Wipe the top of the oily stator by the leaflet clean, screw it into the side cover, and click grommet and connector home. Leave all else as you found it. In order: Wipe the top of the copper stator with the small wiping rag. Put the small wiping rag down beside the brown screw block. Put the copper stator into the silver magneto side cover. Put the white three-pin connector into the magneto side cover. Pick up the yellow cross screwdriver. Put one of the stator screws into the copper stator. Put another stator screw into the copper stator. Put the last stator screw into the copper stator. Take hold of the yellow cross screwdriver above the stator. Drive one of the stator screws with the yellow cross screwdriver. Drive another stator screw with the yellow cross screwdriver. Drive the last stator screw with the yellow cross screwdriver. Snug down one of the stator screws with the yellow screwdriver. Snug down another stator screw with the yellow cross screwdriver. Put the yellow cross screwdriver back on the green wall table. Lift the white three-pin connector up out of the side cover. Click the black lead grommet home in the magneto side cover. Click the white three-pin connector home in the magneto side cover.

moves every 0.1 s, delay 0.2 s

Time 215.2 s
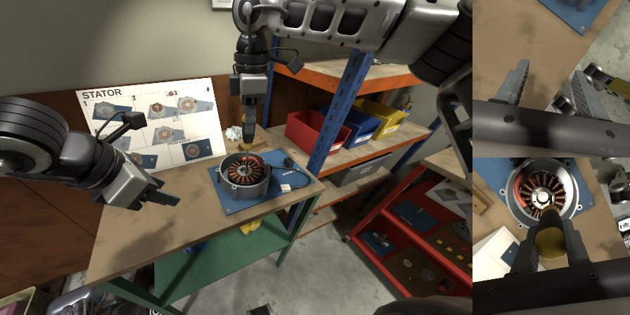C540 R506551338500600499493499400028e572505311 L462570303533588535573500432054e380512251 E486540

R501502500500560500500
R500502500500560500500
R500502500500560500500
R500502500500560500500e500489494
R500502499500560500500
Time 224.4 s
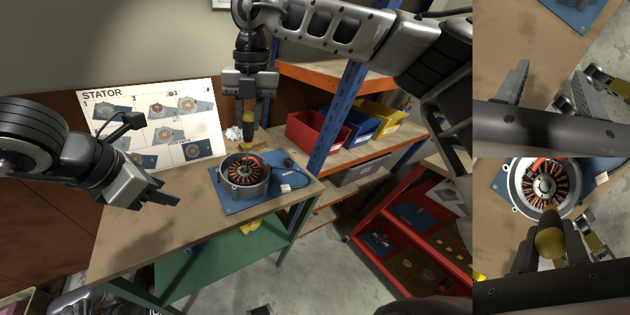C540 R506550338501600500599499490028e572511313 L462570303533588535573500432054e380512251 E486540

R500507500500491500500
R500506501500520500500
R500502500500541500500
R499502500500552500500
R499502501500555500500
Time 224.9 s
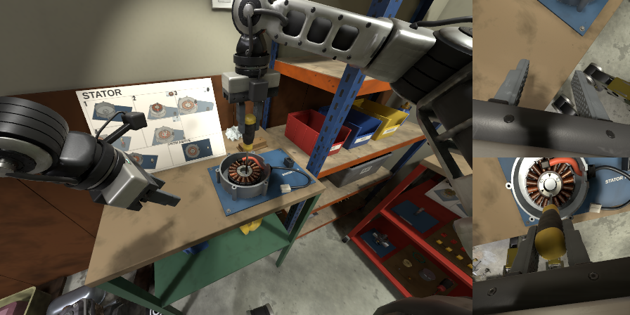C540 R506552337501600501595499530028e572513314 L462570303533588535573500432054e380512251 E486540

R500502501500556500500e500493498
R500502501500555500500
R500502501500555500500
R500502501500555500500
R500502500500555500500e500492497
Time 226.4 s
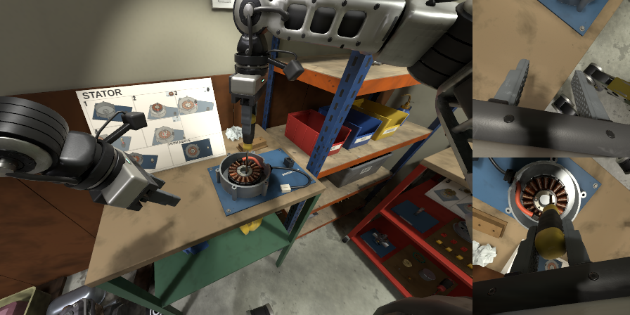C540 R506552338500600499464499407028e573506311 L462570303533588535573500432054e380512251 E486540

R500502499500524500500
R500502499500510500500
R500502500
hold
R500502500499504500500
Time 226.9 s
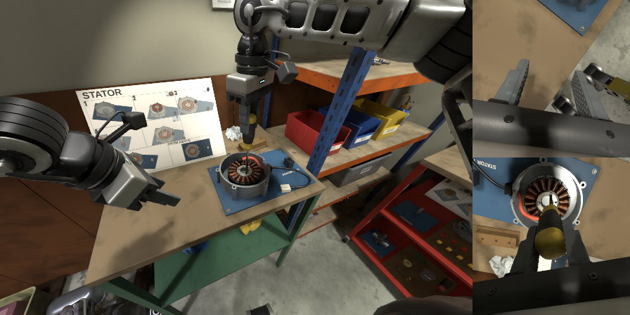C540 R506552338500600500438499421028e573504310 L462570303533588535573500432054e380512251 E486540

R500502500499524500500
R500502500500545500500
R500502499500556500500
R500502499500558500500e501490495
R500502500500559501500
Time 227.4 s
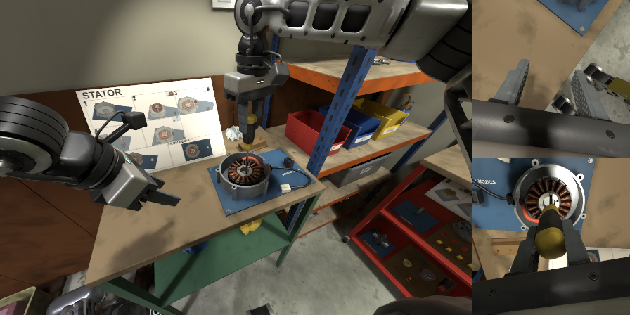C540 R507552338499600499416499446028e573503310 L462570303533588535573500432054e380512251 E486540

R500502500500555501500
R500502500499538501490
R499501499499518501490
R500501500499507500490
R500501500499505500490
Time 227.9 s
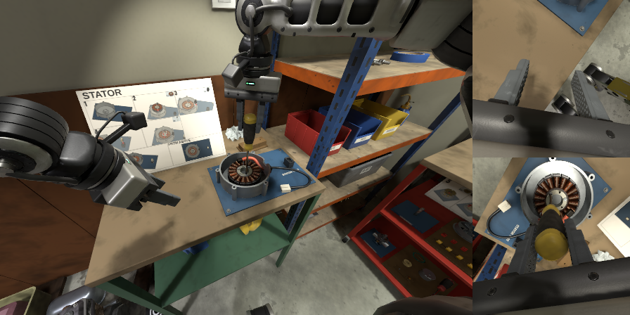C540 R507552338499600501405499530033e573499308 L462570303533588535573500432054e380512251 E486540

hold
hold
R500500500500498501500
R500497500500492500500
R500492501500483500500
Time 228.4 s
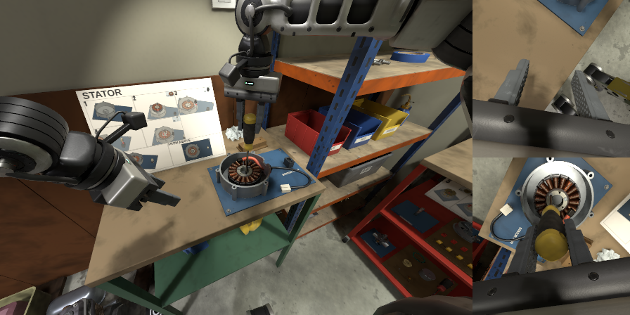C540 R507552338499600500406499534032e573499308 L462570303533588535573500432054e380512251 E486540

R500487503500474500500
R501490504500462500500e498501501
R501496504501452500500e499504502
R501500504501447500500e499507504
R501500505500445499500e499509505
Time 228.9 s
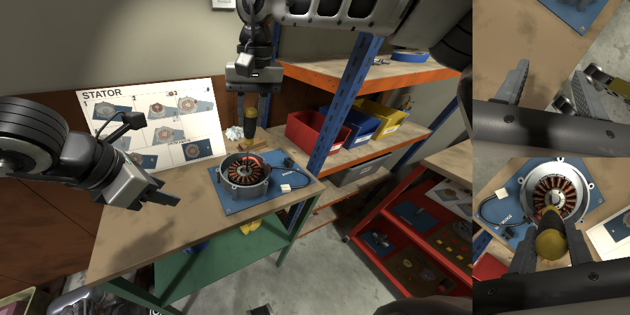C540 R507548339499600500400499496032e573500308 L462570303533588535573500432054e380512251 E486540

R501500505500445499500e498509505
R501501505500445500500e499508504
R501500505500445500500
R502500505500445500500
R501500505500445500500
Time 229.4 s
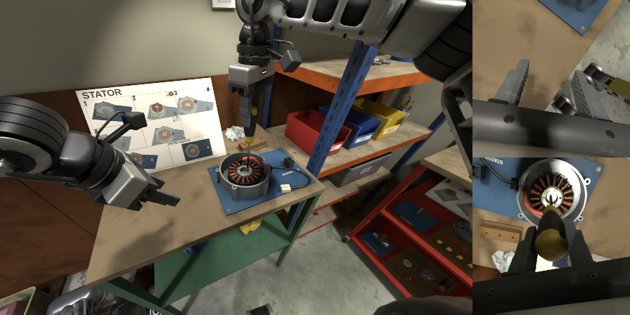C540 R508548341500600500449500414032e572504310 L462570303533588535573500432054e380512251 E486540

R502501505500445500500
R501500504500445499500
R501500505500445499500e498504502
R501500505499445500500e497503502
R501501505499447500500e498504502
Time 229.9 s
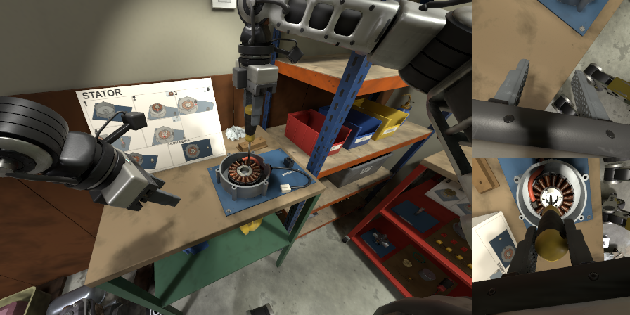C540 R508549344501600500545500411032e571508312 L462570303533588535573500432054e380512251 E486540

R501501503500458500500
R501500502500472500500
R501500501500486500500
hold
hold
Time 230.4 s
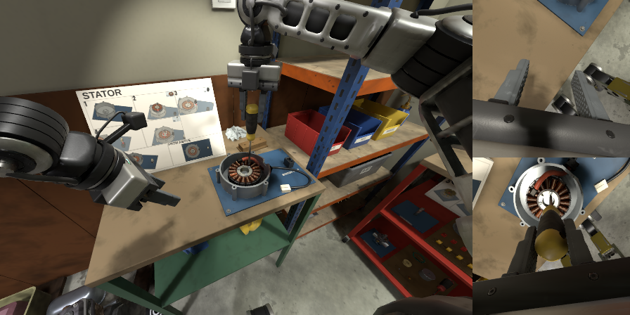C540 R509549346501600500596499472032e571510313 L462571303533588535573500432054e380512251 E486540

R500503501499500500500
R500507502498500500500
R500510502
R500509501
R501505500
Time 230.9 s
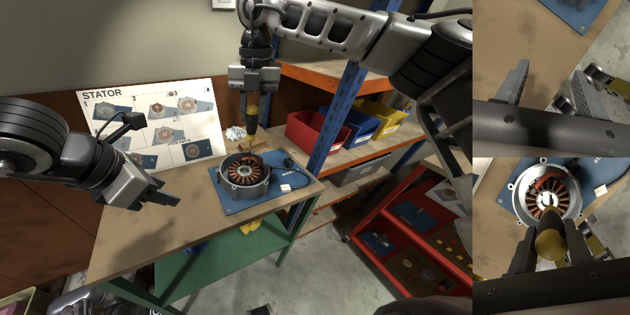C540 R509550346501600499597499476032e570511314 L462571303533588535573500432054e380512251 E486540

hold
hold
hold
R500499500
R500494500
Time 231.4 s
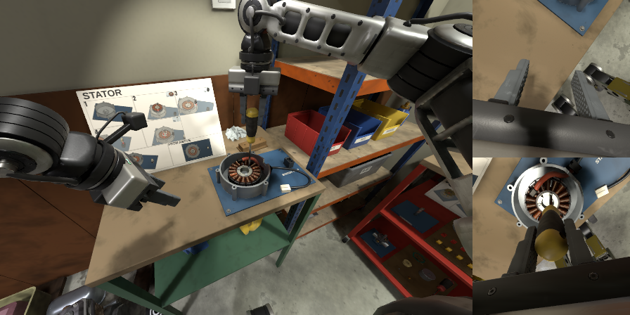C540 R509552347501600499597499476032e571512314 L462571303533588535573500432054e380513251 E486540

R500493500
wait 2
R500499500
hold
R501501500
R502504500
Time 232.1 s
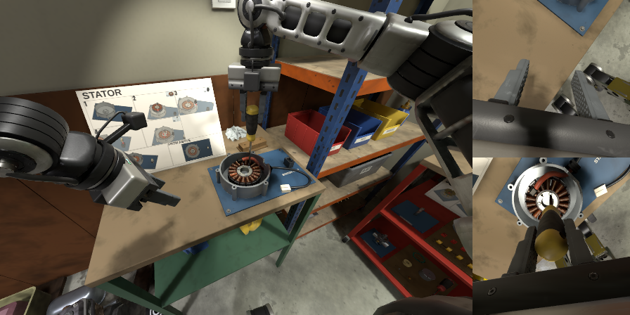C540 R509550347501600498597499476032e570511314 L462571303533588535573500432054e380512251 E486540

R502507500
R501508499
R500507500
hold
hold
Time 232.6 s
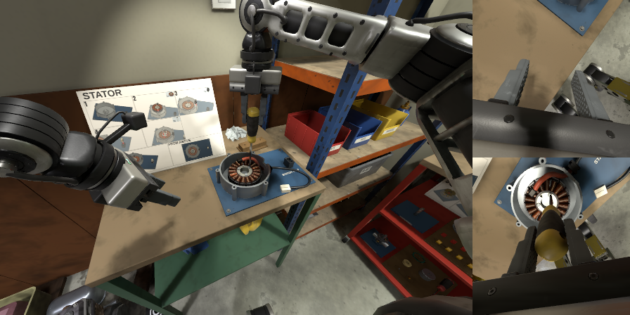C540 R510551347501600499597499476032e571512314 L462570303533588535573500432054e380513251 E486540

R500507500
R500506500
R500501500
R500496500
R500495500
hold
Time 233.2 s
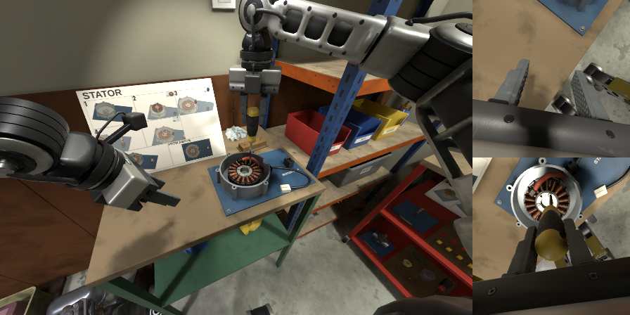C540 R510551347501600499597499476032e571512314 L462571303533588535573500432054e380512251 E486540

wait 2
R499501500
R498503500
R498506500
R500508500
R501506500
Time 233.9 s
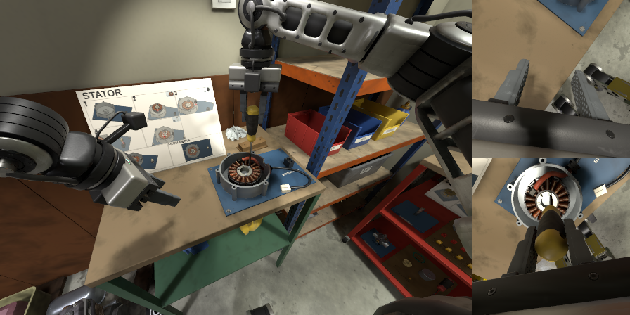C540 R509551347501600498597499476032e570512314 L462570303533588535573500432054e380512251 E486540

hold
R500504501499500500500
hold
hold
R500504500500522500500
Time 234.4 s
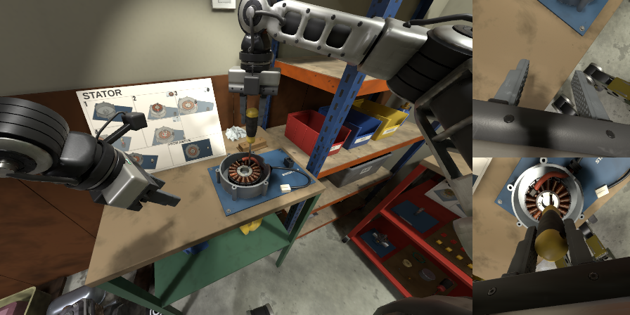C540 R509552347501600499597499476032e571512314 L462571303533588535573500432054e380513251 E486540

R501504500500544500500
R501505500500554500500e504495497
R501505500500554500500
R501505500500554500500
R501505500500555501500
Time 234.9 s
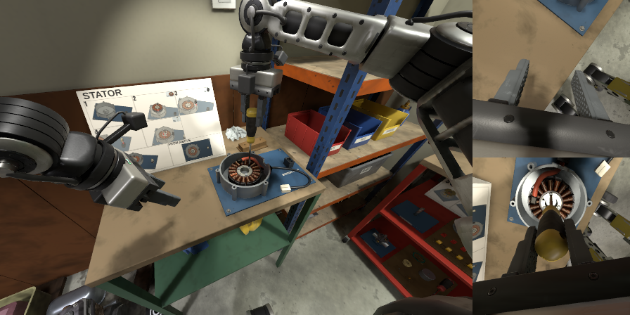C540 R509552347500600499574499433032e571511314 L462571303533588535573500432054e380513251 E486540

R501505500500555501500
R500505500500554500500
R500505500499554500500e502493497
R500504500500554500500
R500504500500555500500
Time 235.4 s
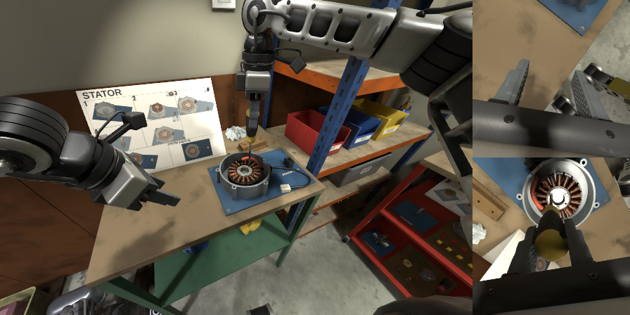C540 R509552346499600500485499401032e573509312 L462570303533588535573500432054e380512251 E486540

R500504500500552501500
R500504500500533501500
R500504501500513500500
R500504501
hold
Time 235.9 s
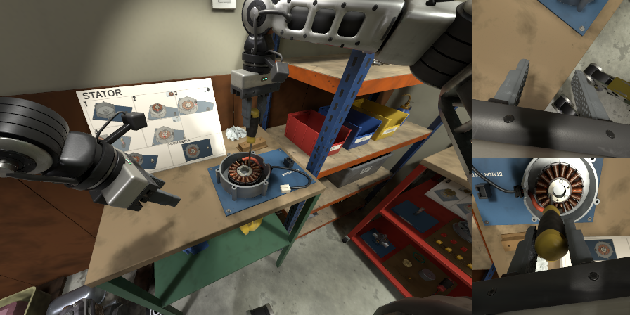C540 R510552346498600501416499446032e573506311 L462571303533588535573500432054e380513251 E486540

R501504501500504501500
R500504501500517501500
R500504500500529500500
R500504500500523500500
R500504500500510500500
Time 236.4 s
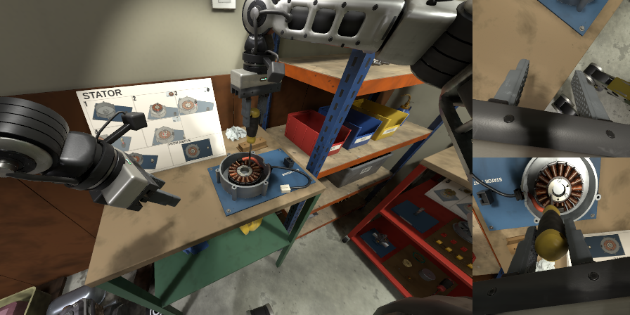C540 R510552346498600501410499457032e573505311 L462570303533588535573500432054e380513251 E486540

hold
hold
R500504501500524500500e499495498
R500504500500547500500e498492497
R500504500500558500500e498492497
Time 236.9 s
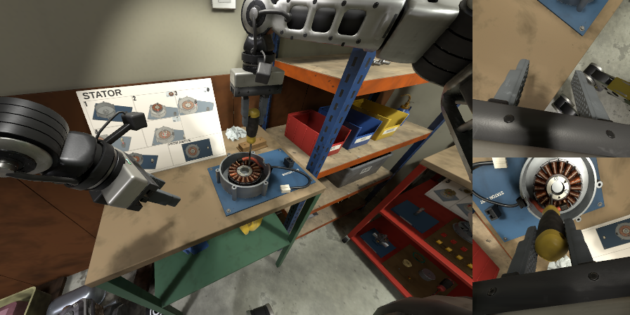C540 R509552346499600502403499476032e573505311 L462571303533588535573500432054e380513251 E486540

R499504501500559500500e497492497
R499504501500559500500e496492497
R499504501500555500500e496493497
R500504501500535500500
R500504501500514500500
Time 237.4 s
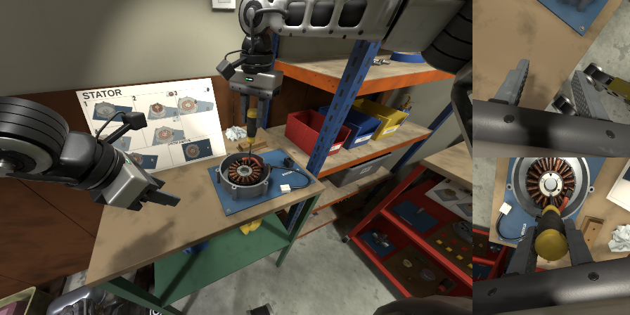C540 R509552346500600502425499566032e571500309 L462570303533588535573500432054e380512251 E486540

hold
hold
R501502500500499501500
R501500500500493501500
R499494500499484500500
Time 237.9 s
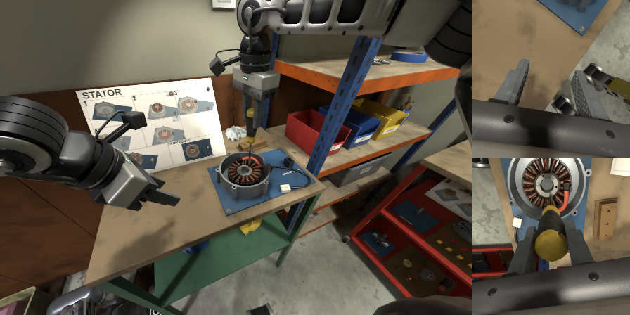C540 R509552346501600502446499584033e570498308 L462570303533588535573500432054e380512251 E486540

R497488500499475499500
R496490499500462500500
R497496499500451500500
R497500500499447500500
R496500500499446499500
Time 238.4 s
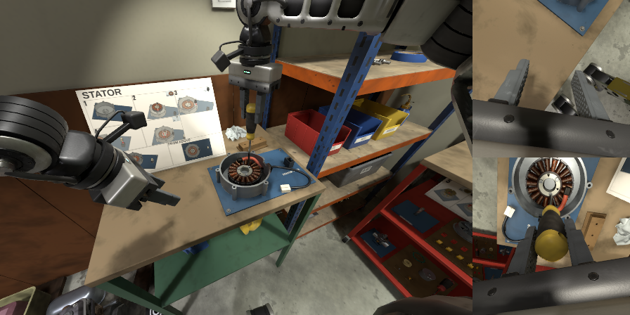C540 R508549346500600501419500558033e570499309 L462570303533588535573500432054e380512251 E486540

R495500500500446500500e497504503
R496500499499445500500
R496500499499445500500
R496500499499446500500
R496500499499446500500
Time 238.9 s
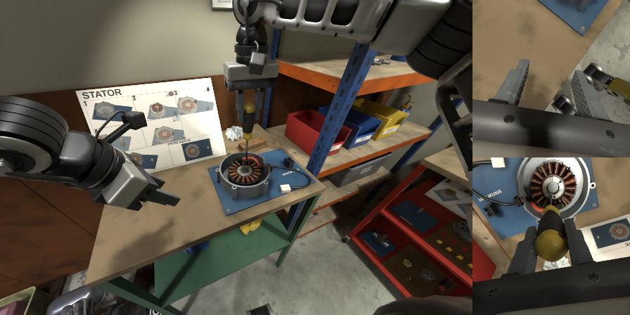C540 R506549346500600500407500464033e569503311 L462570303533588535573500432054e380512251 E486540

R496500499499445500500
R495500500500445501500
R495500500499446501500e496503502
R496500500499446500500
R496500499500445500500
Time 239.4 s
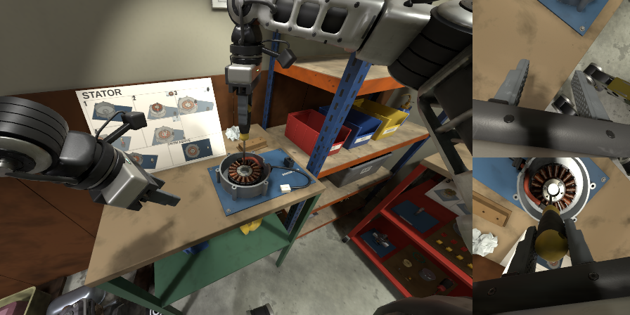C540 R504549345500600499480499402033e567507313 L462570303533588535573500432054e380512251 E486540

R496500499500445501500
R496500499499446501500
R496500500499447501500
R496500499499449500500
R497500499500461500500
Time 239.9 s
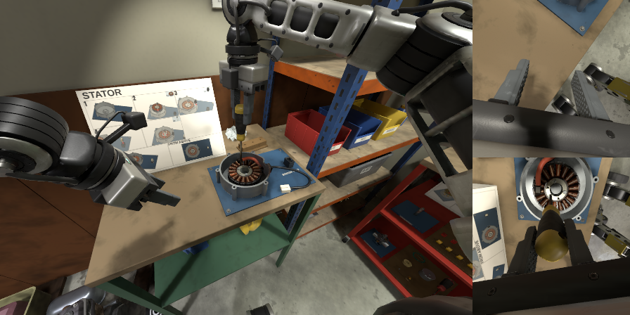C540 R502549345500600499571499430033e565510314 L462570303533588535573500432054e380512251 E486540

R498500500500476500500
R499500500500489500500
R500500500500496500500
hold
hold
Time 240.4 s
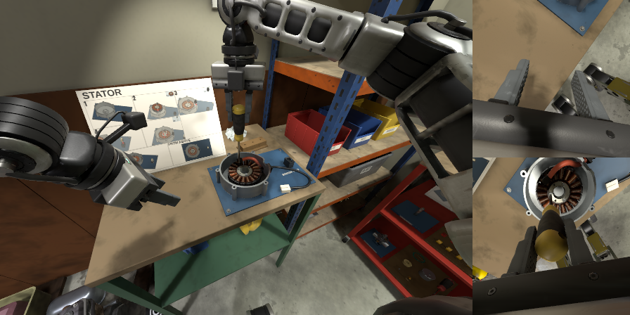C540 R500549345501600498598499482033e563512315 L462570303533588535573500432054e380512251 E486540

R500502500499500501500
R500504500499500502500
R501507500e504502500
R501508500e502500500
R500506499
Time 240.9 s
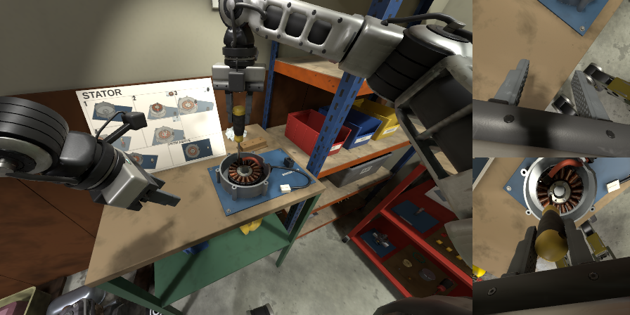C540 R500550345500600498599500483033e564513315 L462570303533588535573500432054e380512251 E486540

hold
R499501500
hold
R499501500500504500500
R500501500500522501500
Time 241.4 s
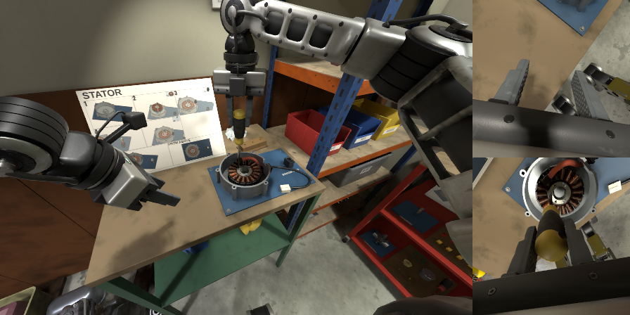C540 R501552345500600498599500483033e564512315 L462570303533588535573500432054e380512251 E486540

R500501500500542501500
R500501501500552501500
R500501501500554501500
R500501501500555501500
R500501501501554501500e504493497
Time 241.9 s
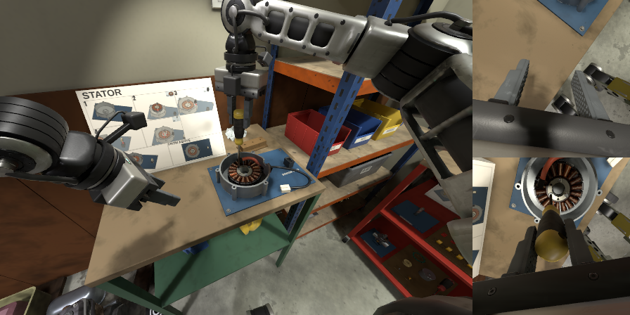C540 R501552345499600498579500438033e565512315 L462570303533588535573500432054e380512251 E486540

R500501501501555500500
R500501501501554500500
R501501501501554500500
R501501501501555500500
R501501500501555500500e501491497
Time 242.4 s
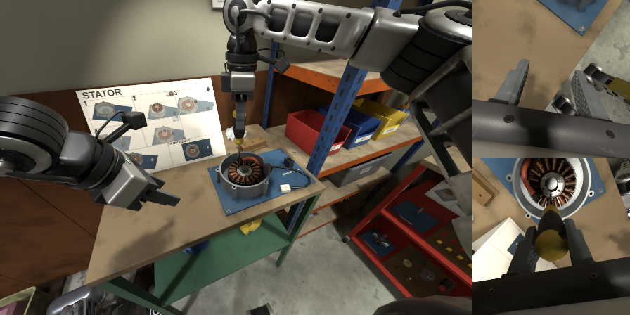C540 R501552345498600499492499400033e566509314 L462570303533588535573500432054e380512251 E486540

R500501500501551499500
R500501501501532499500
R500501501501512499500
R501501501
hold
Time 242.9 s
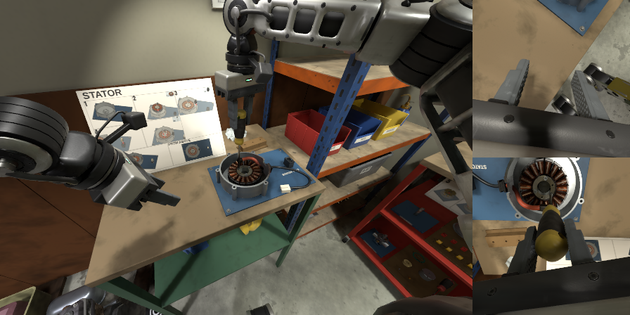C540 R501552344498600501419499441033e567506313 L462570303533588535573500432054e380512251 E486540

R501501501501503499500
R501501501501517499500
R501501501501530499500
R500501500501525499500
R500501501501512499500
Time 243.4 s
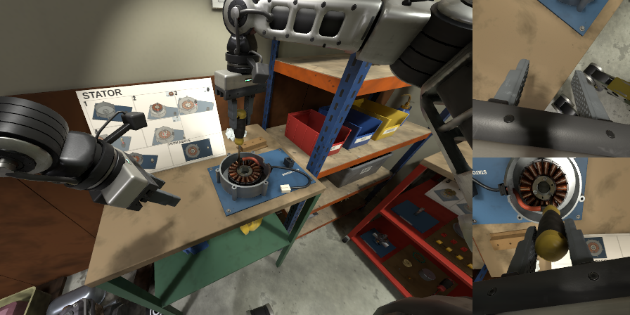C540 R501552344498600501414499449033e567505312 L462570303533588535573500432054e380512251 E486540

hold
R501501501
R501501501500502500500 L501499500499498499503
R501500501500498500500 L502497500496489493500
R501497500500494499500 L504494501492478486500
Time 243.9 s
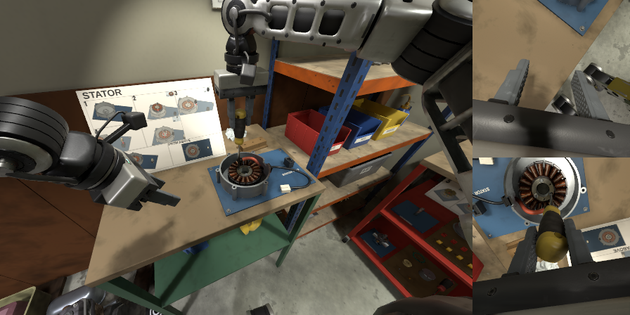C540 R501552344499600502405500468032e566505312 L462570303533588535573500432054e380512251 E486540

R500490500501494499500 L506491501488468480500
R500483499 L508489500485462476500e496501493
R499477497500499500500 L508489500483461474500e496501492
R497475494499501501500 L507489500482461473500
R493484485496506505500 L508489500481462473500
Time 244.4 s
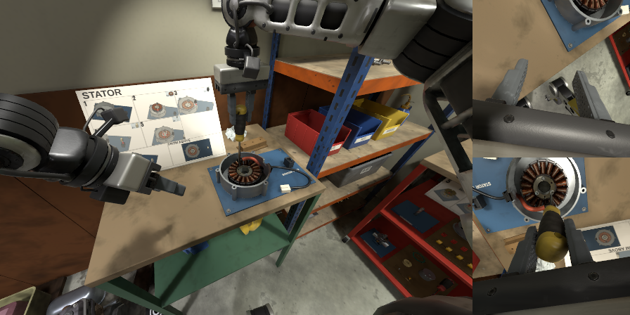C540 R501548344499600503407500462032e566503312 L464567303541584537590469471057e379514249 E486540

R490496476493512509500 L508488500479463472500
R489504471491514511500e516502497 L508488501478464472500
R487506469491515511500e516502497 L508488501477465472500
R486506468490515510500 L508488500476466472500
R487507468489514510500 L507489500474467471500
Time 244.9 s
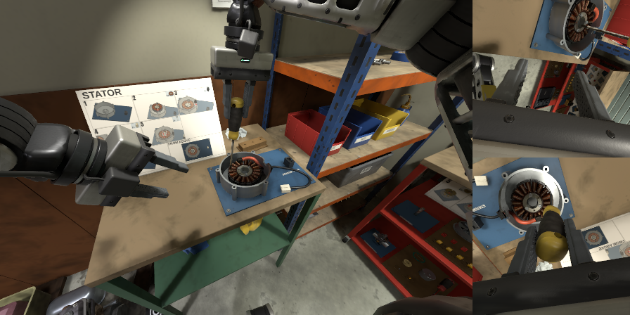C540 R497543335488599495404487476032e569501310 L468560303553574541558433546057e376516245 E486540

R487507469488514510500 L507489500473468470500e497501493
R487507469488514509500 L507488500472469470500
R488508471488513508500 L508488500472471471500
R490509476489511507500 L507489500472473472500
R494511484493507504500 L505491500477479478500
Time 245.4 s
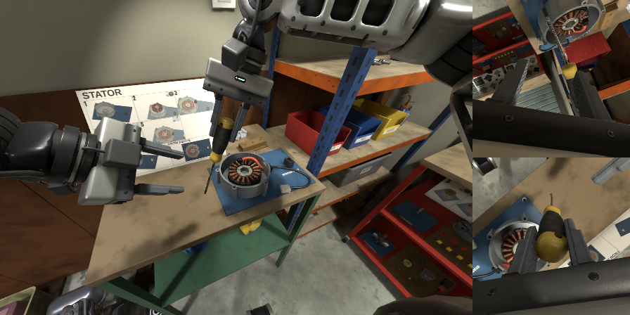C540 R490546318467593482405468507032e577505309 L472554303565563544483456588057e375517242 E486540

R497511492 L503494500485487485500
R499507497 L502497500493494493500
hold
L501500500500500500500
hold
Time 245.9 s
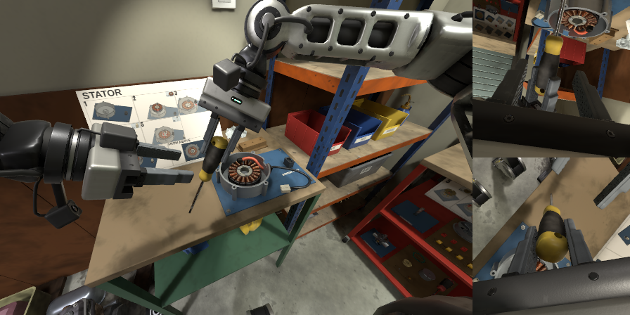C540 R487551311459588476409463520032e580509309 L475550304570555545446500584057e374518241 E486540

R500500500 L501501501
L507506504
L513511509
L517514511e511496524
L518514512e512497525
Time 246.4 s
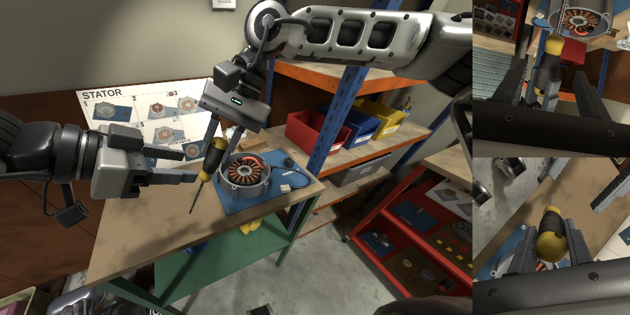C540 R487552311459588476409464520032e580509309 L477552305570555545446500584057e375518243 E486540

L517513511e512501524
L515512510e509504520
L509507505e506503512
L503502502e502501504
hold
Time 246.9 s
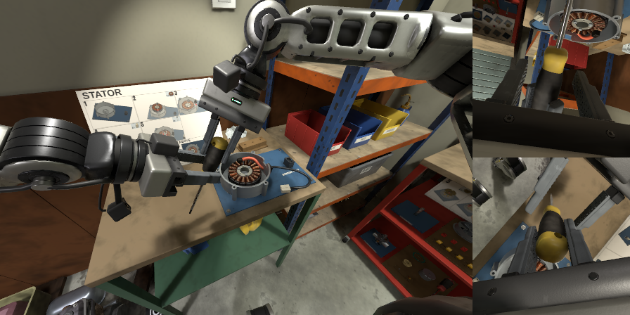C540 R487552311459588476409464520032e580509309 L486559310570555545446500584057e381518256 E486540

hold
hold
L500500500500500500460
L500500500500500499460
L500500500500500499461
hold
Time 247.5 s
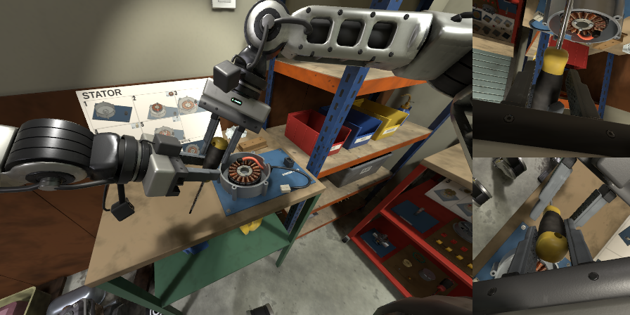C540 R487552311459588476409464520032e580509309 L486559311570555545446500584031e382518257 E486540

R500500500500500501500
hold
hold
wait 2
R500500500500500500522
hold
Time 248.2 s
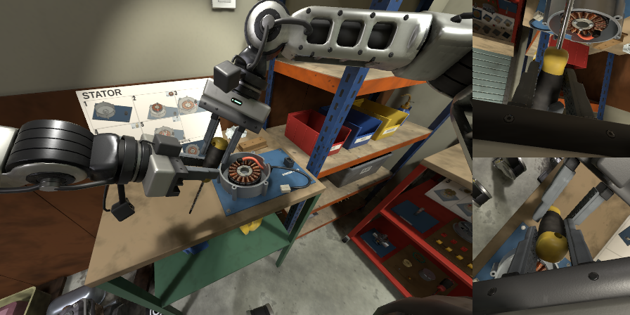C540 R487552311459588476409463520032e580509309 L486559311571555545446500584031e382519257 E486540

hold
hold
R503493502
R509481505
R516472510500501500486 L498503503495497501500
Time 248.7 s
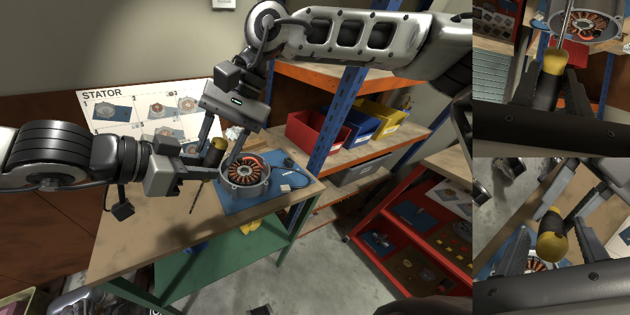C540 R487552311459588476409464520054e580509309 L486559311571554545446500584031e382519257 E486540

R524468513499503498500 L495509509486492503500
R532478517497512493500 L492515516477486504500
R538497520494525487500 L490519520472481506500
R543512522493534483500 L488521521471478507500e522486522
R545518523493537482500 L487521521472476508500
